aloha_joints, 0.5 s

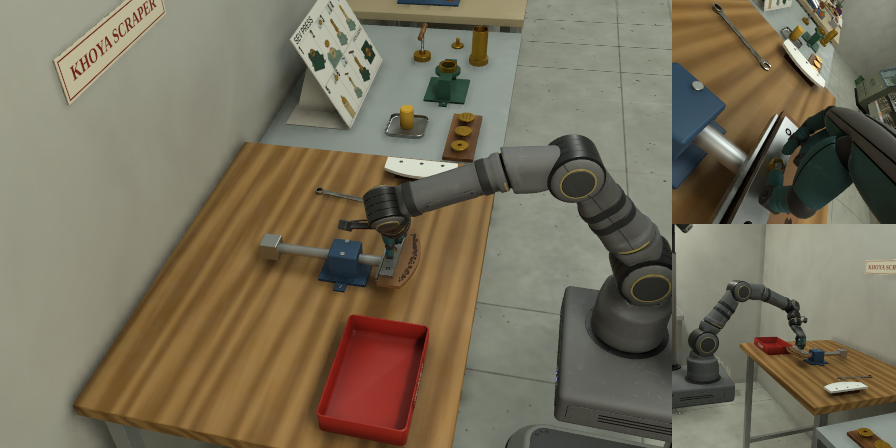R joints -10 28 3 82 -37 84 115, 512 -7 75, 0 1 -100, -6 -100 -1, 11, tips 14 23 91, 14 56 92, 5 36 62. Torso joints 462. Base. Camera 272 1031 1023, 25 -73 -63, -96 -28 -6
[-0.179, 0.490, 0.051, 1.428, -0.637, 1.458, 2.012, 0.13, 0.014, 0.023, 0.091, 0.014, 0.056, 0.092, 0.005, 0.036, 0.062, 0.462, 0.000, 0.000, 0.000]

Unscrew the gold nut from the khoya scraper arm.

[-0.183, 0.734, -0.021, 1.053, -0.430, 1.820, 2.355, 0.14, 0.014, 0.022, 0.091, 0.014, 0.056, 0.092, 0.005, 0.037, 0.062, 0.462, 0.000, 0.000, 0.000]
